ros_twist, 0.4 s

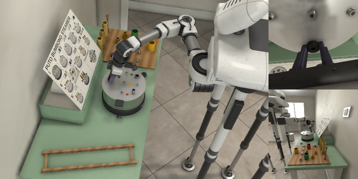R 672 -89 148, 28 5 -96, -20 98 0, 29. Base. Camera 422 1044 1481, 7 -63 -77, -98 -17 5

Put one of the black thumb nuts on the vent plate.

twist: {linear: {x: 0.000, y: 0.000, z: 0.000}, angular: {x: 0.00, y: 0.00, z: 0.00}}
gripper: {position: 0.040}
cmd_vel: {linear: {x: 0.000, y: 0.000}, angular: {z: 0.000}}
